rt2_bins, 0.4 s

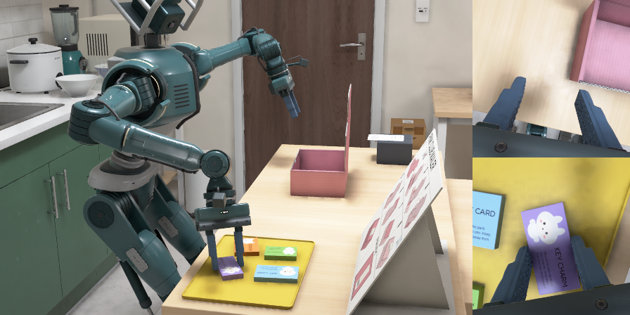R 391 -614 20, 16 -31 -94, -89 -45 -1, 43. L 426 176 180, 38 1 -93, 2 -100 0, 55. Base. Camera 700 -1853 609, -22 94 -27, 98 22 -2

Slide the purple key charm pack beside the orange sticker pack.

0 128 130 141 128 128 128 178 128 128 128 128 128 128 126 128 128 128
